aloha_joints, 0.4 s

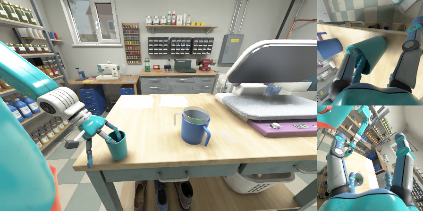R joints 45 26 -14 99 121 -80 37, 394 -53 1359, -35 93 -7, 93 36 10, 126, tips 0 -73 123, 72 0 123, 0 72 123, -72 0 123. L joints -8 93 -51 125 -143 7 -120, 243 378 971, 40 -44 -81, -91 -8 -41, 102, tips 0 95 110, 19 0 127, 0 -21 128, -93 0 112. Torso joints 654. Camera 144 62 1277, 66 59 -46, 67 -74 0
[-0.134, 1.630, -0.898, 2.189, -2.496, 0.120, -2.086, 0.81, 0.000, 0.095, 0.110, 0.019, 0.000, 0.127, 0.000, -0.021, 0.128, -0.093, 0.000, 0.112, 0.790, 0.455, -0.236, 1.723, 2.119, -1.390, 0.644, 1.00, 0.000, -0.073, 0.123, 0.072, 0.000, 0.123, 0.000, 0.072, 0.123, -0.072, 0.000, 0.123, 0.654]

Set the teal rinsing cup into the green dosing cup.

[-0.165, 1.783, -0.672, 2.381, -2.450, 0.248, -1.869, 0.94, 0.000, 0.095, 0.109, 0.036, 0.000, 0.130, 0.000, -0.038, 0.130, -0.093, 0.000, 0.112, 0.790, 0.454, -0.237, 1.723, 2.118, -1.390, 0.644, 1.00, 0.000, -0.073, 0.123, 0.072, 0.000, 0.123, 0.000, 0.072, 0.123, -0.072, 0.000, 0.123, 0.654]
